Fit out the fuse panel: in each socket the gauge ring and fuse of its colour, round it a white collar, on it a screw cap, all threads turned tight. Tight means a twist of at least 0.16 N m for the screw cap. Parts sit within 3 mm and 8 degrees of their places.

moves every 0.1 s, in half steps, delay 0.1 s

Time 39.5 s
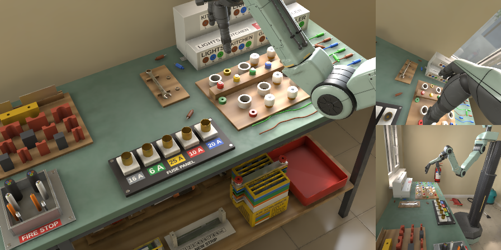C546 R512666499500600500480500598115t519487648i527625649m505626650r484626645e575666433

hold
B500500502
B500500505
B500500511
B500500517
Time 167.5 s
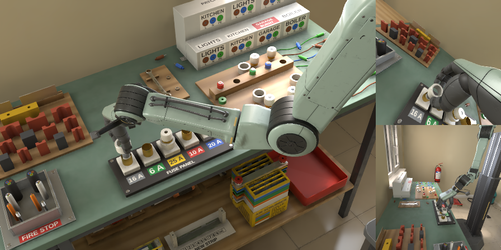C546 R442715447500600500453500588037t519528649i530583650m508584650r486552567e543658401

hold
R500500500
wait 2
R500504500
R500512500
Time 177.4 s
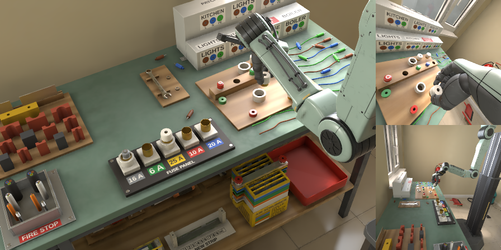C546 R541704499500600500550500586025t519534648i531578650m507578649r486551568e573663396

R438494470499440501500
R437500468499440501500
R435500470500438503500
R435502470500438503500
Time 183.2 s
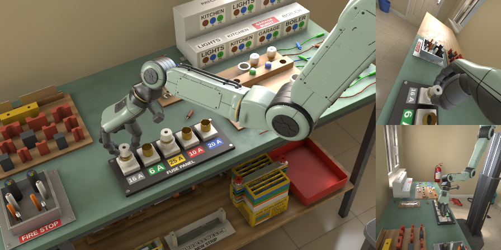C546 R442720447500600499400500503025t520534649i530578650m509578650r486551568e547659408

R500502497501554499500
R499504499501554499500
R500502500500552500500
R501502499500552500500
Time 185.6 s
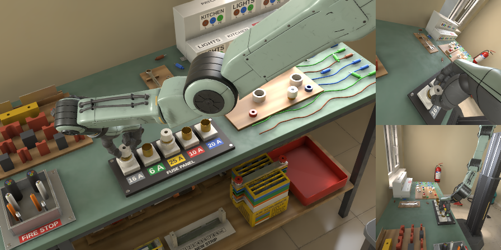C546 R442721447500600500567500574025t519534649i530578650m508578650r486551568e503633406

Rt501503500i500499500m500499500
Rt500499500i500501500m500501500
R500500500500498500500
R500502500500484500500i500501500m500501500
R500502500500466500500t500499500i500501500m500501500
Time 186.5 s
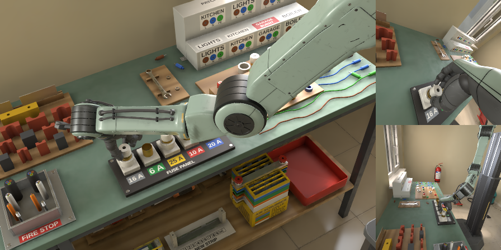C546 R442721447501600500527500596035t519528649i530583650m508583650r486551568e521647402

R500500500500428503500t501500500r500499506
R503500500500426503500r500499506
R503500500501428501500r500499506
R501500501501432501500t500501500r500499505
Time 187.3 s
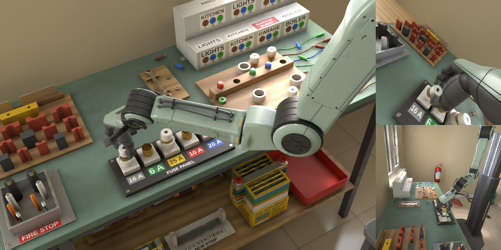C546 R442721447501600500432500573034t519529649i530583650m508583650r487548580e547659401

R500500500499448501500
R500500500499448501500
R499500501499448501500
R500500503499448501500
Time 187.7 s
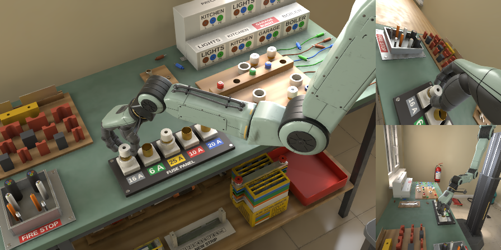C546 R442721447500600500409500541034t519529649i530583650m508583650r487548580e550660404

R501500501500448500500
R500500500499448499500
R500500500499446499500
R499500501500442500500
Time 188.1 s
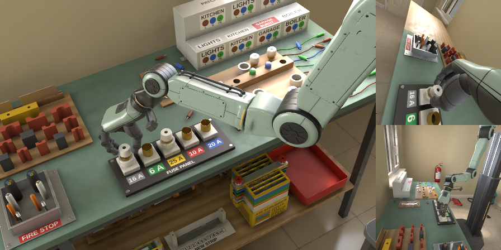C546 R442721447500600500400500501034t519529649i530583650m508583650r487548580e547658409

R501500501500440500500
R500500503497438500500
R499500501499434499500
R499500501500428500500
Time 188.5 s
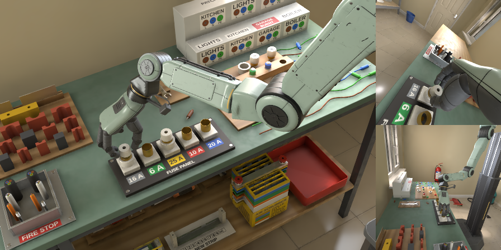C546 R442721447500600500411500455034t519529649i530583650m508583650r487548580e538653418

R500500500499432499500
R501498501499438499500
R500498500499440499500
R500498500500446500500
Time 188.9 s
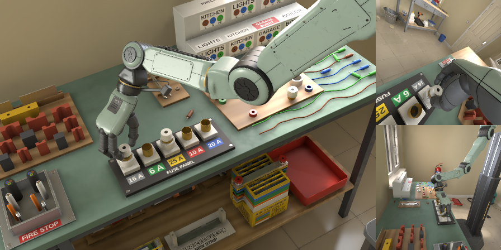C546 R442721447500600500443500418034t519529649i530583650m508583650r487548580e524642428

R500498500500454500500
R500500500501466499500
R500498500500482497500
hold
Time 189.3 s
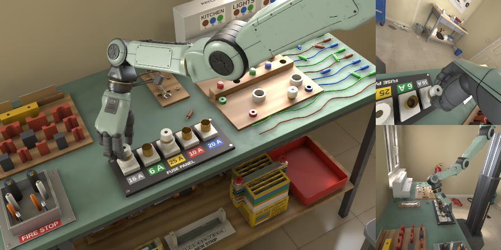C546 R442721447500600500467500406034t519529649i530583650m508583650r487548580e514632434

R500498500500500500500
hold
hold
Rt500503500i500497500m500497500
Rt500505500i500495500m500495500
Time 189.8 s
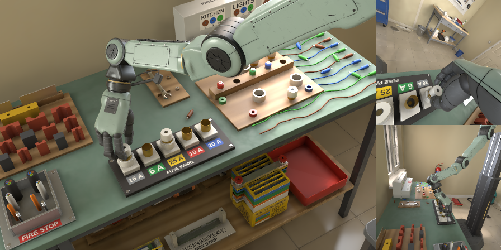C546 R442721447500600500467500406034t519529649i530583650m508583650r487548580e513632434

R501500501500502500500t500505500
R501500501500504500500t500500499i500495500m500495500
R500500500500516500500t500503499i500498499m500499499
R500502500500532500500t501511497i500495498m500495498r500500498
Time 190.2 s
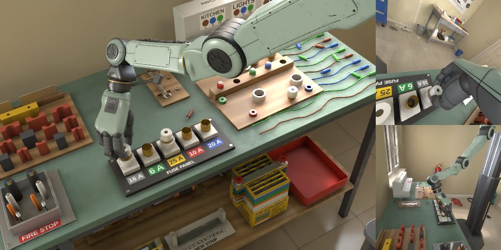C546 R442721447500600500464500407028t519532649i531578650m508578650r487548580e516634432

R501502501500544500500t502520496i499492498m500493497r500500496
R501500501500552500500t503521495i499491498m500491497
R500500500501556501500r500500496
R501502499501560501500i498489497m500490496r500500497
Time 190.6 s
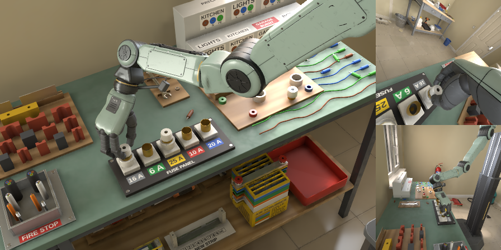C546 R442721448500600500434500425024t519535648i531578650m508578650r487548576e528646425

R501502499500568500500r500500497
R501502499500572500500r500501497
R501502499501568501500
R500502500501562501500r500501497
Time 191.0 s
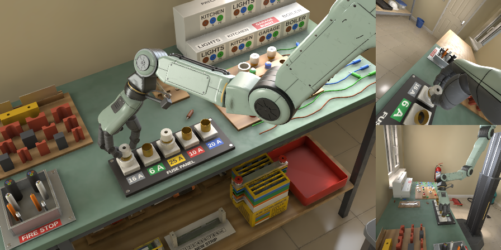C546 R442721447500600499405500467024t520534649i531578650m508578649r487549572e542656414

R500502500500560500500
R500502500500558500500r500501497
R500502500503554500500
R500502500503554500500
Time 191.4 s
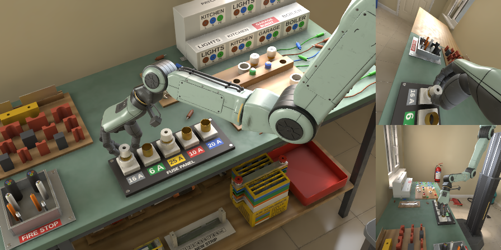C546 R442721447500600499401500512024t520534649i531578650m509578649r487550568e548659407

R500500500500554500500
R500500500500552500500
R500502500500552500500
R500502500500552500500
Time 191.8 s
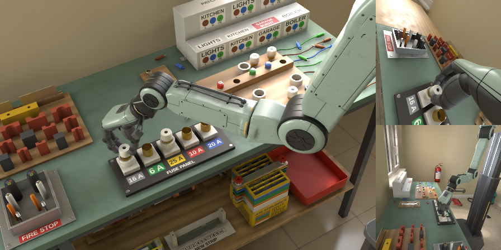C546 R442721447500600500413500550024t520534649i531578650m509578649r487551568e550660403

R500502500501552499500t502520494m499491497r500501500
R500502500501554499500
R500502500500556500500
R500502500500560500500
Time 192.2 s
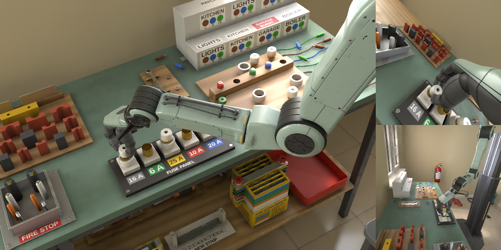C546 R442721447500600500441500580024t520534649i531578650m508578649r487551568e545659401

R499500501501564499500
R499500501500566497500
R499502501499570499500
R500502500500574500500
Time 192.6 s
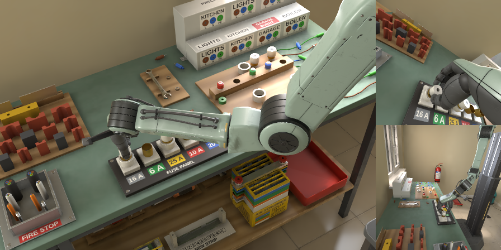C546 R442721447500600500486500599024t520534649i531578650m508577649r487551568e533654401

R500500500500572500500
R499500501499564499500
R499500501499558499500
R501502501499554499500
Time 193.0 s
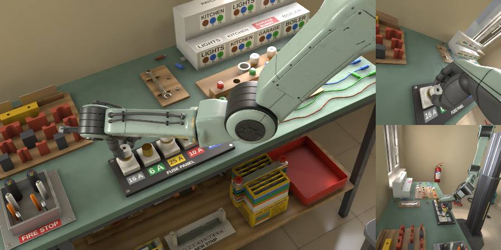C546 R442721447499600500537500593024t520534649i531578650m508578649r487551568e516644403

R501500501499550499500
R501500501499540499500
R501500501499522499500
R501500501
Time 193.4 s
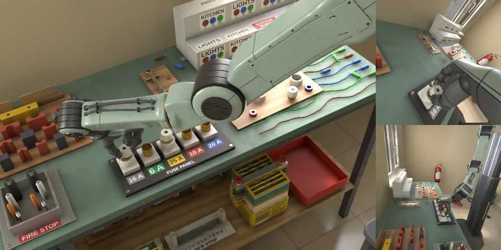C546 R442721447500600500566500576024t520534649i531578650m508577649r487551568e504633406

R501500501500502500500
hold
hold
Rt501515496i499492498m500494498
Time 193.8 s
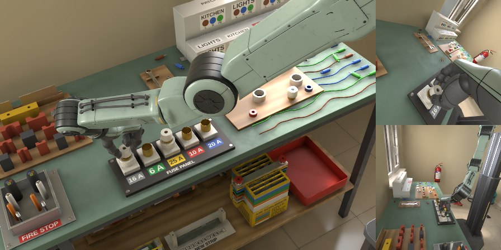C546 R442721447500600500567500574024t520534649i531578650m508577649r487551568e503633406

Rt500505499i500497499m500498499
Rt500499500i500501500m500501500
R500500500500498500500
R500500500500484500500i500501500m500501500
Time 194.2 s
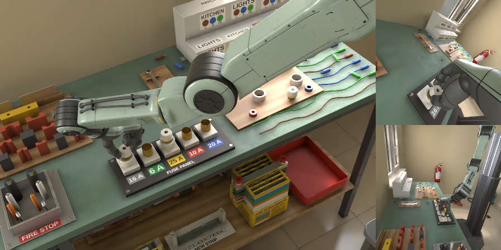C546 R442721447500600500567500575028t520532649i531579650m508578650r487551568e503633406

R500500500500468500500t500500499i500501500m500501500
R501500499500454500500t500498500i500503500m500503500
R501500499500446500500t500496500i500504500m500504500
R503500500499442501500
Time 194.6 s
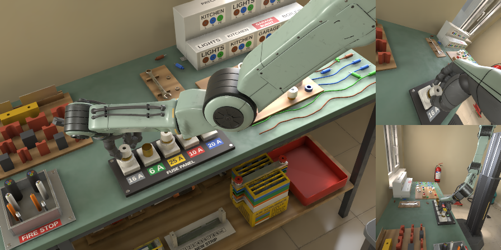C546 R442721447501600500540500592033t520530649i531582650m508581650r487551568e516644403

R501502501500436503500t500499500r500499503
R500502500501428501500r500499506
R500500500501426501500r500499506
R500500500500428503500r500499506
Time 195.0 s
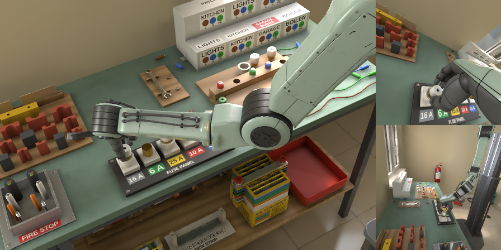C546 R442721447501600500488500599035t520528649i531583650m508583650r487550573e534654401

R501500501499432501500r500499505
R500500500499436501500r500498505
R500502500500440503500r500499503
R500502500500442503500
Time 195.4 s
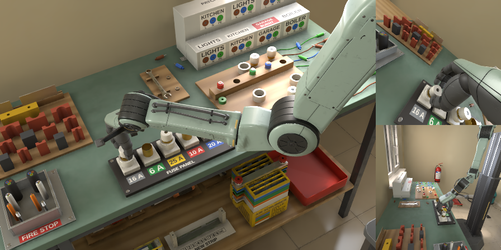C546 R442721447500600500442500581035t520529649i531583650m508583650r487548579e546659401

R500500500499446501500
R499500501499448501500
R501502501499448501500
R501500501500450500500
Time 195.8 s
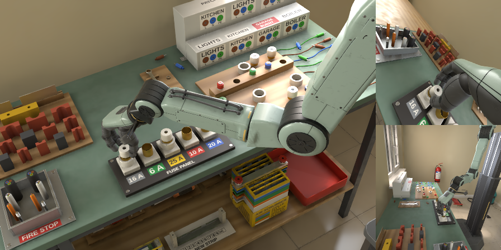C546 R442721447500600500414500551035t520529649i531583650m508583650r487548579e550660403

R499500501500450500500
R499500501499448501500
R501500501497448500500
R501500501499446499500
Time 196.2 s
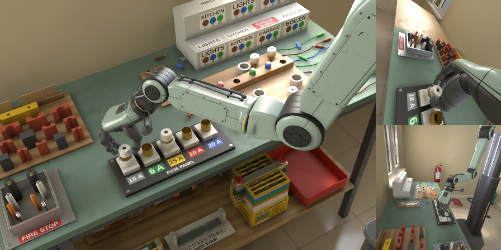C546 R442721447500600500401500514035t520529649i531583650m508583650r487548579e548659407

R499500501500444500500
R500502500500442500500
R500500500500440500500
R499498501499436499500
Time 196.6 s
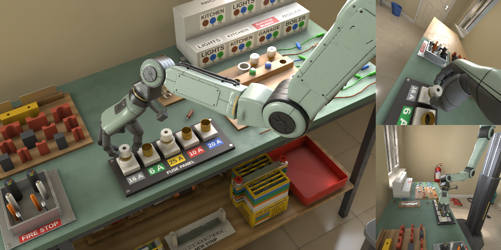C546 R442721447500600501405500470035t520529649i531583650m508583650r487548579e541655414

R500500503499432499500
R499500501499432499500
R500500500499432499500
R500498500500438500500
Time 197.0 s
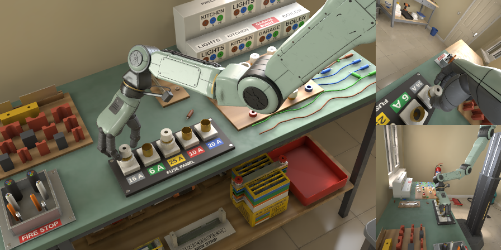C546 R442721447500600500432500426035t520529649i531583650m508583650r487548579e528646425

R501498501500450500500
R501498499499468499500
R500498500500486497500
hold
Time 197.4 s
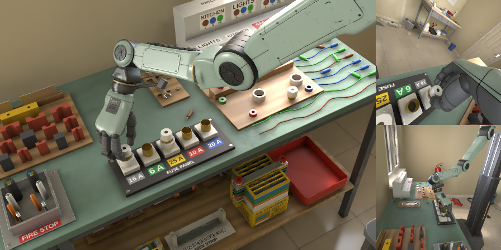C546 R442721447500600500454500411035t520529649i531583650m508583650r487548579e519638431

R501500499500500500500
hold
R501500501
hold
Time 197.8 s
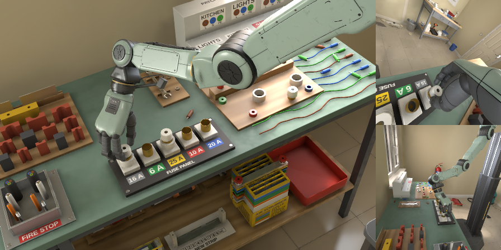C546 R442721447500600500454500411035t520529649i531583650m508583650r487548579e519638431

hold
R500502503
hold
hold
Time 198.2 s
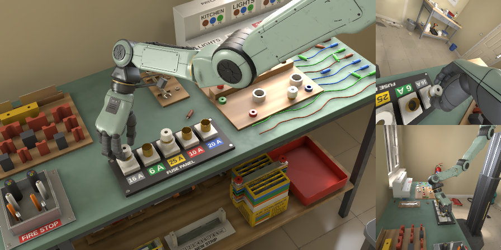C546 R442721448500600500454500411035t520529649i531583650m508583650r487548579e519637431

hold
Rt499503500i500496500m500497500
Rt499505500i500495500m500495500
Ri500495500
R500500500500504500500t500504500i499500500m500501500
R501500501500518500500t500503499i499497499m500498499
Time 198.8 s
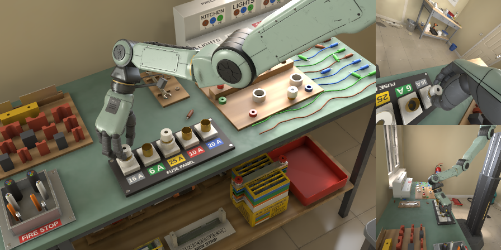C546 R442721448500600500453500412028t519532649i531580650m508580650r487548579e519638431

R501500501500534500500t501510497i499493498m500494498r500500498
R501500499500550500500t502516495i499489497m500491497r500500496
R500500500500562500500t502518495i498488497m500490497
R500500500500568500500t502516495i498490497m500492497r500500496
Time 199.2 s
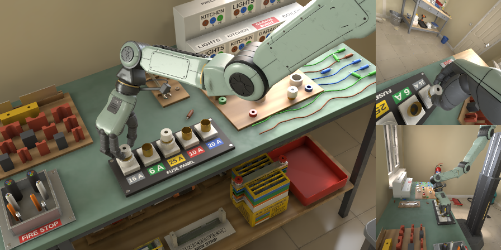C546 R442721448500600500429500430025t519535648i531579650m508579649r487548577e531648424

R500500500501568501500t503518495i498490497m500492497r500500497
R500500500501566501500r500500497
R500500500501564501500r500501497
R500500500500562500500r500501497
